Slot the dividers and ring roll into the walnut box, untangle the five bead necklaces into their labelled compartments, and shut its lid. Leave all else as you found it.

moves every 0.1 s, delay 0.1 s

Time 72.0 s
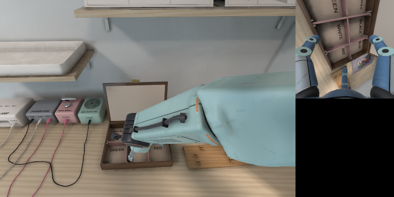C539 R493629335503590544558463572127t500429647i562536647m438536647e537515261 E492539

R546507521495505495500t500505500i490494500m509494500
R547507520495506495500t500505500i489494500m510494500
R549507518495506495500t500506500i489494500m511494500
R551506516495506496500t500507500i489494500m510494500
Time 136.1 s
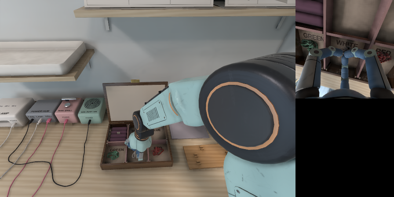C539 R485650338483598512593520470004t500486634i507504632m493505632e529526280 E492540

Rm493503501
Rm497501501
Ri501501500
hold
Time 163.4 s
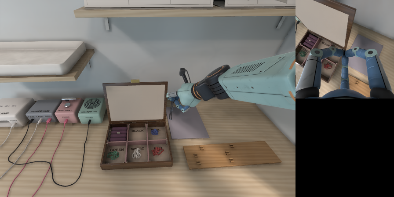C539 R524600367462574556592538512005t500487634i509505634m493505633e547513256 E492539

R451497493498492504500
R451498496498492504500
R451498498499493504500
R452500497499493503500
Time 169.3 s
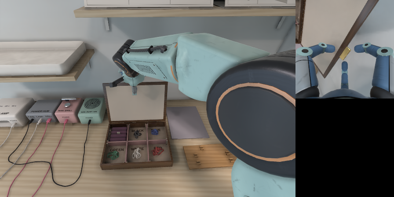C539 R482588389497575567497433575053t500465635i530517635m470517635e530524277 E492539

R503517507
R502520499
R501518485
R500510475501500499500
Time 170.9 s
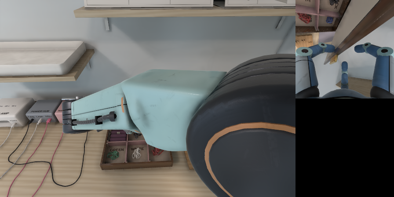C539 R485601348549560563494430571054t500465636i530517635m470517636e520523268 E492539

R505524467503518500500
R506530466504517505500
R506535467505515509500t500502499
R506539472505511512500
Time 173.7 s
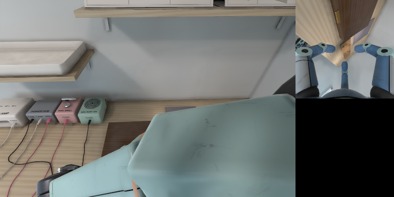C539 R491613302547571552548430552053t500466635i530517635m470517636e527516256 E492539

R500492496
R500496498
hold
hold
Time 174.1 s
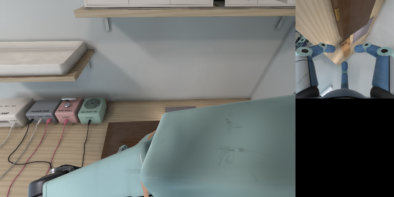C539 R491610300548571552548429552053t500466635i530517635m470517636e530515255 E492539

hold
hold
hold
hold
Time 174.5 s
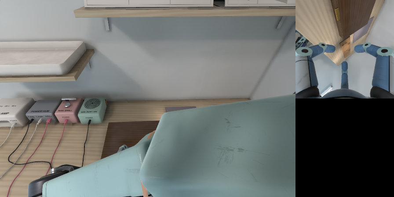C539 R491610300548571552548429552053t500466635i530517635m470517636e530515255 E492539

hold
hold
hold
hold
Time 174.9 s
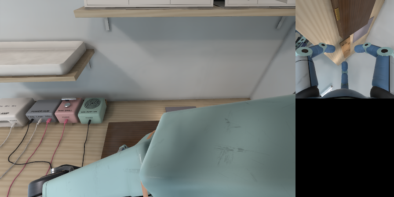C539 R491610300548571552548429552053t500466635i530517635m470517636e530515255 E492539

done
